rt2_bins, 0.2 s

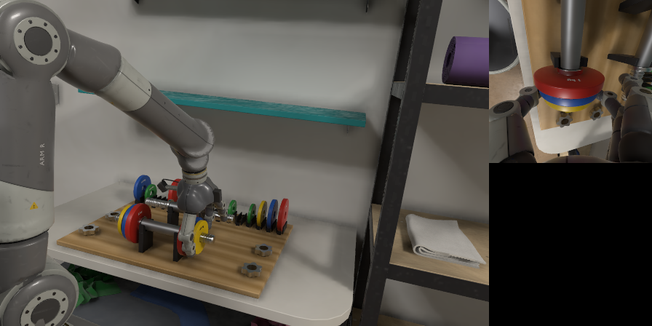R 494 -79 96, 28 1 -96, 96 7 28, 86, tips 0 -59 176, 30 95 176, 0 50 178, -30 95 177. Base. Camera -299 -486 522, 91 34 -24, 37 -92 9

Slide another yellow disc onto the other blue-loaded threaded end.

0 129 129 128 128 128 128 102 128 126 129 128 128 128 128 130 128 128 128 128 128 128 128
